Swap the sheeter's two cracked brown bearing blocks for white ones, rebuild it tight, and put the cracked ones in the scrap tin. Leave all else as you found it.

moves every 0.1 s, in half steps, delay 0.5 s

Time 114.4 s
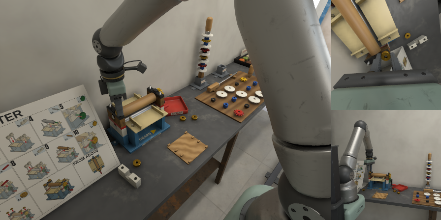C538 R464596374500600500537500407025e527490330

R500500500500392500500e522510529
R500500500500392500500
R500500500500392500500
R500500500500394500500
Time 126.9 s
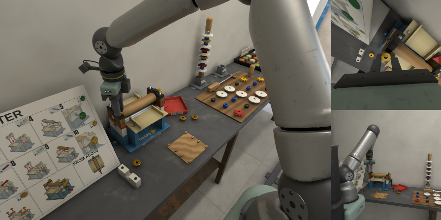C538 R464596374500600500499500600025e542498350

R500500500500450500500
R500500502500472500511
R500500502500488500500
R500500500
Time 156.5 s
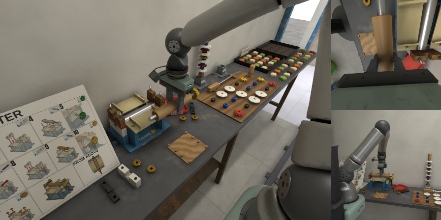C538 R513600383500600500431500572037e580494346

R502530498
R500512498
R500502500
hold
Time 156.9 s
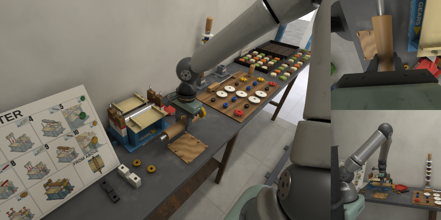C538 R520619380500600500431500572037e581498351

hold
R500510500
R500524500
R500532500
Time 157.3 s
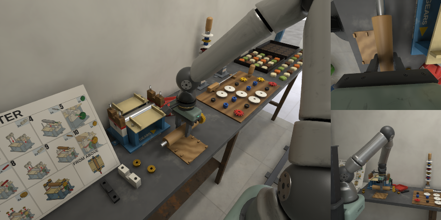C538 R520625380500600500431500572037e580502356

R500534500
R498528500
R500518500
R500508498
R500506500
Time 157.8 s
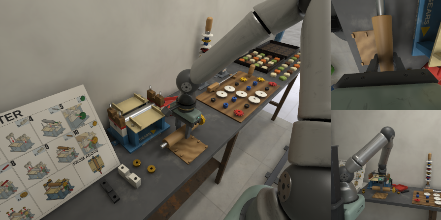C538 R521628380500600500431500572037e579504357

hold
hold
R500506502500500500515
hold
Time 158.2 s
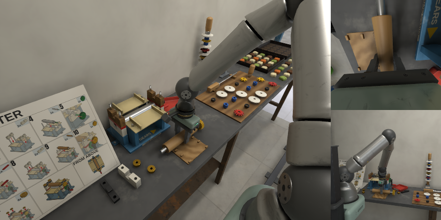C538 R520634380500600500431500572037e576507361

hold
R500500498
hold
hold
hold
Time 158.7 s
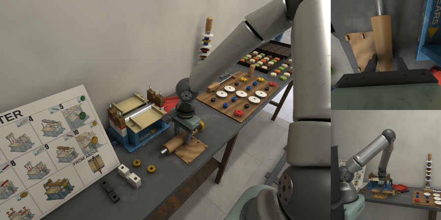C538 R521635380500600500431500572052e576507361

R500486500
R500470500
R500450500
R500430500e526466463
R502408500
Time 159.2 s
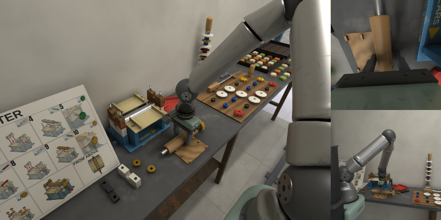C538 R520635380500600500431500572052e576507361

R500394502500504500484
R494400508500520500500
R487414515498540500500
R476428531498558500500e481478475
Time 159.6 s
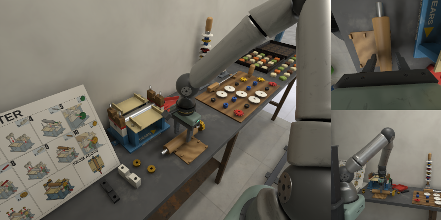C538 R520627380500600500431500572052e580501355

R466440542500572500500e468488490
R457454552500578500500e458496506
R453464558500578500500e453504517
R451476561500576500500e450512527
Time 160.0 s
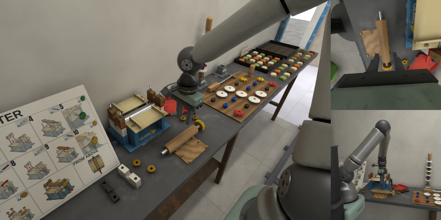C538 R520605381500600500439500579036e582491342

R448484563502576500500e450520533
R448494565502578500500
R448502565500576500500
R453514558500564500500
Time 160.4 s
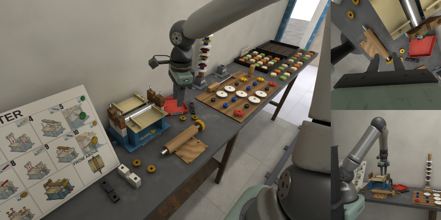C538 R513593389500600500483500598036e576490342

R461530548502548500500
R478548529502526500500
R493562510
R500558500
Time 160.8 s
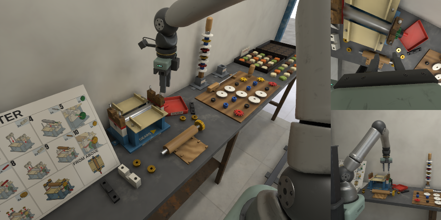C538 R501589403500600500542500591036e564494349

R500548498
R500536500500500500500e501516514
R500524500
R500514500
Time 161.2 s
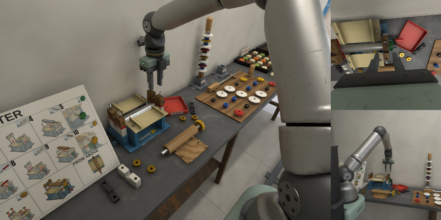C538 R493595413500600500572500570036e554502356

R500508500500500500464
R500504500
hold
hold
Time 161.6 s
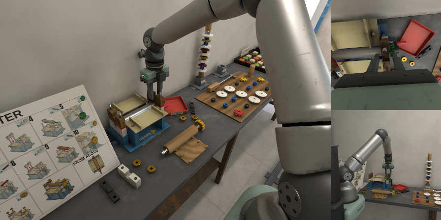C538 R493606413500600500572500569036e553506360

hold
hold
R500490500
R500478500
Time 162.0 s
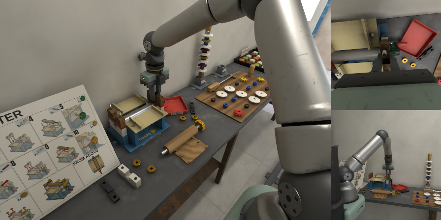C538 R493609413500600500572500569019e553507361

R500462500
R500448500
R500430500
R508422500
R542440508e533476478
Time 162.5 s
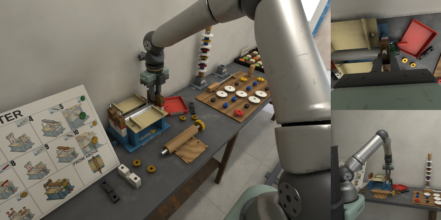C538 R493607413500600500572500569019e553506360

R579468516e551480483
R601500522e557486487
R605524520e554494493
R605540520e552502499
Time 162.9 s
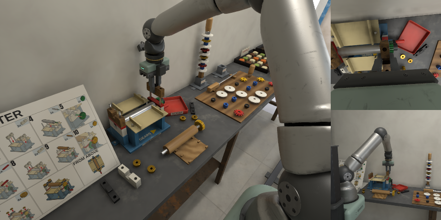C538 R493596413500600500572500569019e554502357

R603546520e550508503
R601552522e548514507
R597556521e547518511
R593562519
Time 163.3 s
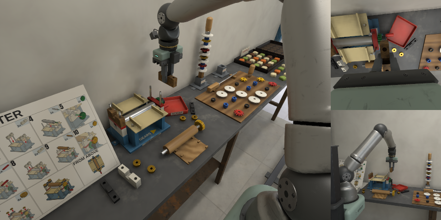C538 R508589416500600500572500569019e563497353

R589568517
R575574514
R557580511
R532580506
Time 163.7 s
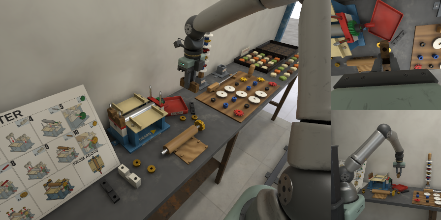C538 R534600422500600500572500569019e577500354

R510572503
R500558500e503532522
R498542500
R500528500
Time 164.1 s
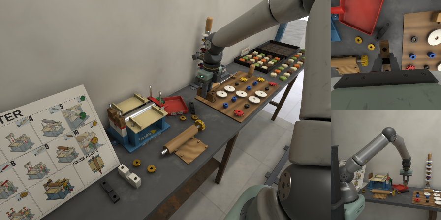C538 R550614425500600500572500569019e584506358

R498518500
R500512500
R500506500
hold
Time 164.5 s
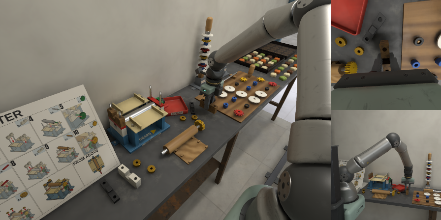C538 R554630426500600500572500569019e585514364

hold
R500502500500500500515
hold
hold
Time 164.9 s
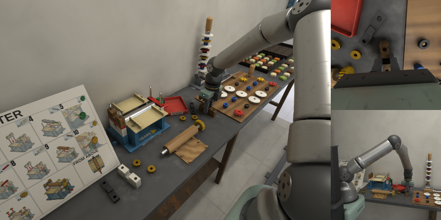C538 R554635426500600500572500569019e585517366

hold
R500498500
hold
hold
hold
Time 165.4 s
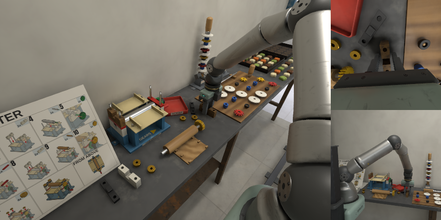C538 R554635426500600500572500569034e585517366

R500490500
R500478500
R500460500
R494448496500500500505
R473448473
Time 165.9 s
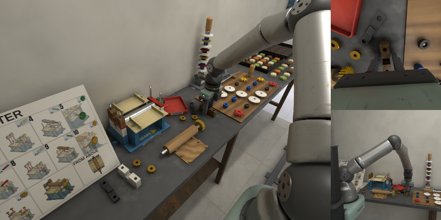C538 R554635426500600500572500569034e585517366

R453456447500498500500
R430468426500496500500e472452464
R417482411500496500500e464456468
R415492407
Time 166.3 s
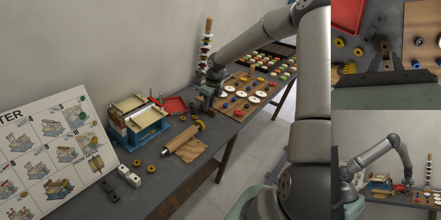C538 R554627426500600500572500569039e585512362

R413496407498496500500
R413500407
R415502407500496502500
R415504407500496502500e447480479
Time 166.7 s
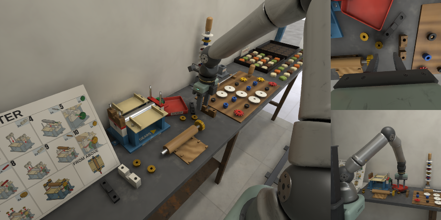C538 R542620413500600501571499571039e581503356

R413504407498496500500e445486483
R413506407498496500500e439490483
R413506407500496500500e437492481
R415506407e435496482
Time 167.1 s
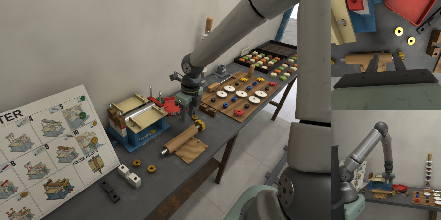C538 R523620392500600500569499572039e569495350

R415508409500496500500
R417510411
R421510416498496502500
R432508426498496502500
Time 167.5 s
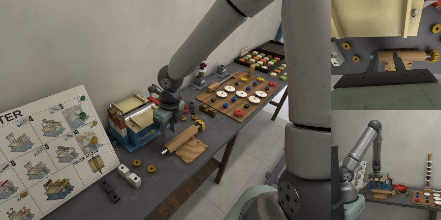C538 R504621370500600500567500574039e556491345

R447506443500496500500
R462504460
R475502475500498500500
R489502487
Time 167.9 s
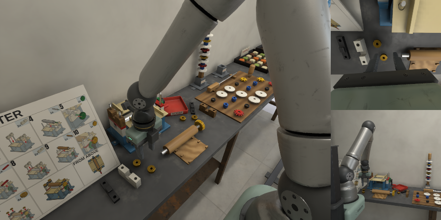C538 R485623350500600501565499576039e540491340

hold
hold
hold
R502508500
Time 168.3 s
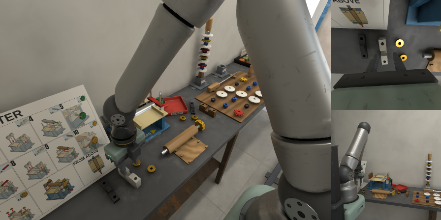C538 R475624338500600500563499578039e529493336

R502520500
R502534500e485520517
R502542500e479524519
R502536502e477520511
R500526500e482514505
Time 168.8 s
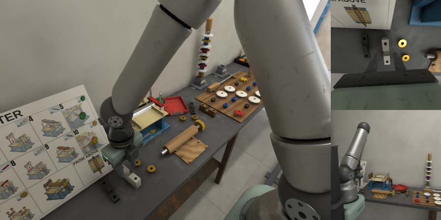C538 R474624337500600500563500578039e528493336

R500518500e488510503
R500510500e494506502
Re498502500
R500500500
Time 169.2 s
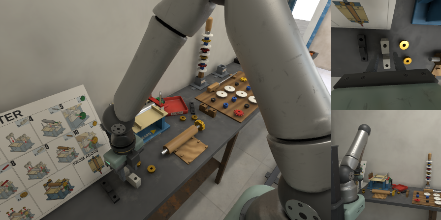C538 R474631337500600500563500578039e524497339

R500500500500500500461
hold
hold
hold
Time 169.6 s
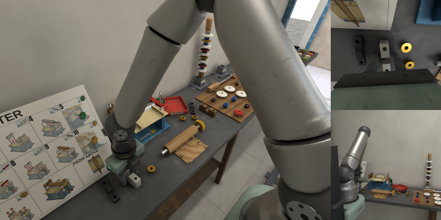C538 R474635337500600500563500578039e521499340

hold
hold
R500490500
R500478500
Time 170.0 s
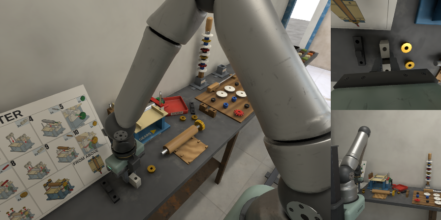C538 R474635337500600500563500578020e521499340

R502460502
R504442504
R513424513500504500500
R523412525
R534410544498504500500
R541414560498504500500
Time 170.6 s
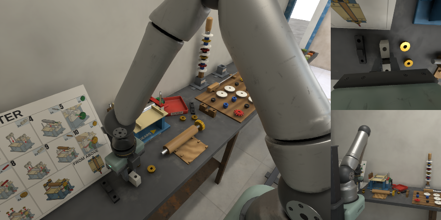C538 R474630337500600500563500578020e525496338

R544426577500504500500
R541440588500504500500e556488497
R537452600500504500500e545500515
R534464608500504500500
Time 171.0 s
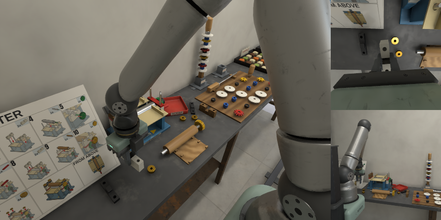C538 R478614342500600501564500577020e535489334

R528472612500504500500
R522476613500504500500
R516482615502504498500
R510488615502504498500
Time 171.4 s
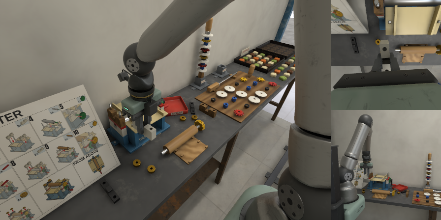C538 R487598360500600500567500575020e551483331

R504492606500506500500
R501494594e499544552
R498496574502502500500
R497500556502504500500
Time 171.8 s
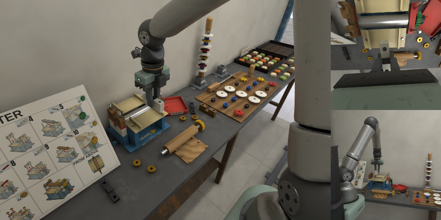C538 R493592388500600500569500572020e556489341

R496506530
R498510508
hold
hold
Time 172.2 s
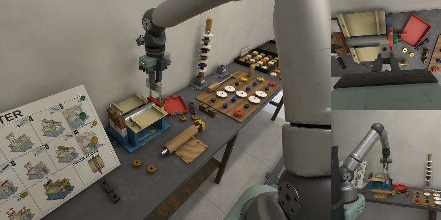C538 R493590407500600499571501570020e556496351

R500500500
hold
hold
R500504500
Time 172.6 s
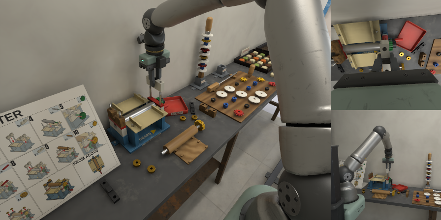C538 R493592413500600500572500569020e554500355

R500508500
R500510500
R500512500
R500514500
R500516500
R500514500
R500512500
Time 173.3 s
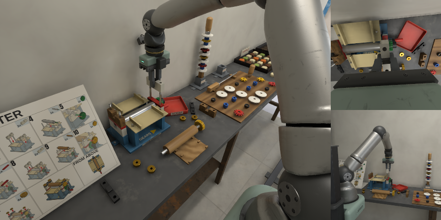C538 R493593413500600500572500569020e554501355

R500508500
R500504500
hold
hold
